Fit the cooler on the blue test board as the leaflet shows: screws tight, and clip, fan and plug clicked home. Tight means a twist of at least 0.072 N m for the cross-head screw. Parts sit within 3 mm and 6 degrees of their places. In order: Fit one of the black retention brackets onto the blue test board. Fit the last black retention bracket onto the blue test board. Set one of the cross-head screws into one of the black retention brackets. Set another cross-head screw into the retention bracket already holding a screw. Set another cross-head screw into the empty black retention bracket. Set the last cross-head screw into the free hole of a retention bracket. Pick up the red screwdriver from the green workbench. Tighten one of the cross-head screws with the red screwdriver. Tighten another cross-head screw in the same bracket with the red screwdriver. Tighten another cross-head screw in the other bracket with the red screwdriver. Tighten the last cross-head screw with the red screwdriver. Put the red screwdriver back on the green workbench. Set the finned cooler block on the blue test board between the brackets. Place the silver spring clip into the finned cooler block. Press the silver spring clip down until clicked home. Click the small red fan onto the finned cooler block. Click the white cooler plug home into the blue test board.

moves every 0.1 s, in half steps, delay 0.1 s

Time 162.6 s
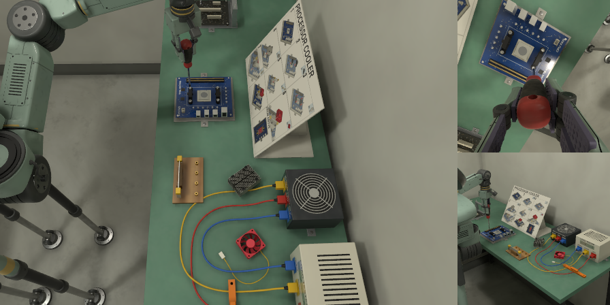C561 R474687439499600501414500449031e390645413

R500500500500500500500
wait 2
R500506500
R500514500500508500500
R500512500500548500500
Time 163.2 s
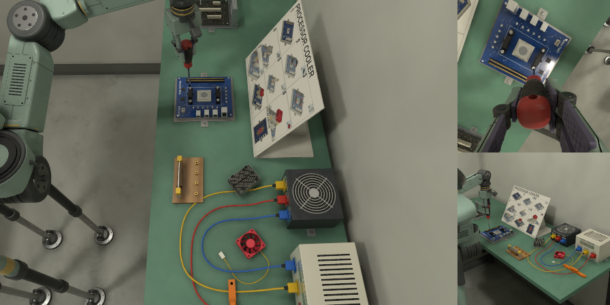C561 R475688439499600501414500449031e390645413

R500504500500592500500e497516506
R500504500500614500500
R500502500500622500500e498520507
R500502500499622501500
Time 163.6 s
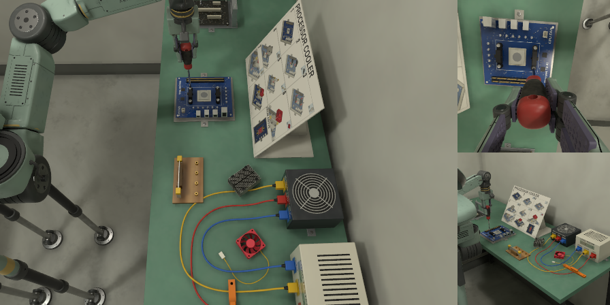C561 R474689439500600502400500500031e390649414

R500502500499624501500e501520507
R500504500500620500500
R500504500500622500500e500518506
R500504500499620501500
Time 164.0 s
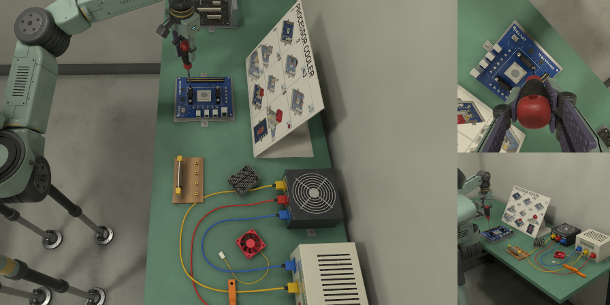C561 R475689439501600501436500577031e390653416

R500504500499622501500e500496497
R499502501499620501500e499490496
R499502501500622500500
R500504500499624501500e506510503
